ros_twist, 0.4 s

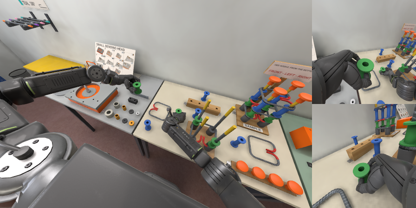R 576 52 21, 71 34 -62, 44 -90 -1, 12, tips 14 20 90, 15 53 91, 5 36 61, -8 34 54, -18 33 49. L 459 279 267, -2 -71 -70, -100 2 0, 10, tips 15 -23 91, 15 -54 92, 5 -38 54, -8 -35 48, -18 -34 44. Base. Camera 123 33 642, 58 25 -78, 40 -92 0

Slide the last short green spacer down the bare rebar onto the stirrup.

right_twist: {linear: {x: 0.000, y: 0.001, z: 0.034}, angular: {x: 0.00, y: 0.00, z: 0.00}}
right_gripper: {position: 0.000}
right_thumb: {thumb_x: 0.000, thumb_y: 0.009, thumb_z: -0.001}
right_index: {index_x: -0.001, index_y: -0.004, index_z: -0.001}
right_middle: {middle_x: 0.000, middle_y: 0.000, middle_z: -0.005}
right_ring: {ring_x: 0.000, ring_y: 0.000, ring_z: -0.006}
right_little: {little_x: 0.000, little_y: 0.000, little_z: -0.003}
left_twist: {linear: {x: -0.001, y: -0.022, z: 0.005}, angular: {x: 0.00, y: 0.00, z: 0.00}}
left_gripper: {position: 0.000}
left_thumb: {thumb_x: 0.000, thumb_y: 0.000, thumb_z: 0.000}
left_index: {index_x: 0.000, index_y: 0.000, index_z: 0.000}
left_middle: {middle_x: 0.000, middle_y: 0.000, middle_z: 0.000}
left_ring: {ring_x: 0.000, ring_y: 0.000, ring_z: 0.000}
left_little: {little_x: 0.000, little_y: 0.000, little_z: 0.000}
cmd_vel: {linear: {x: 0.000, y: 0.000}, angular: {z: 0.000}}
